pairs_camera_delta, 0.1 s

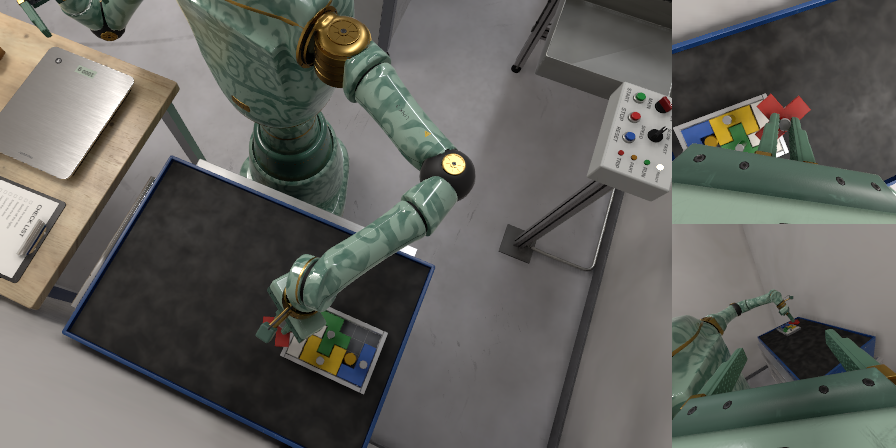R -486 -392 845, 60 78 -18, -80 58 -15, 110. L -100 191 880, -32 48 82, -55 -80 25, 15. Base. Camera 1963, 0 -32 -95

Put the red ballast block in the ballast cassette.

R: position x=+0 y=+0 z=+0 | L: position x=+55 y=+4 z=-3 rotation rx=+0.0 ry=+2.2 rz=+6.6 grip=-15 | base forward=+0 left=+0 turn_left=+0.0
